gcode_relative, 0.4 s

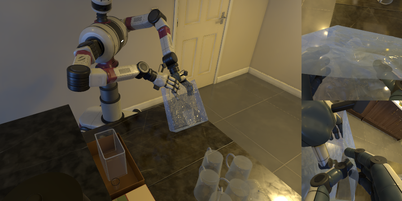R 576 -246 241, 78 32 -53, 61 -55 57, 0, tips 0 -6 145, 23 -3 145, 0 8 150, -23 -1 145. L 623 -189 160, 50 -44 -75, -67 -74 -1, 78, tips 0 48 145, 23 -47 147, 0 -48 146, -23 -47 146. Camera 696 -1258 873, -21 79 -58, 97 25 0

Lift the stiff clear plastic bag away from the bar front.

T2 G91 G1 X-18.2 Y14.1 Z33.2 A-1.2 B-0.9 C0.0 S78.9
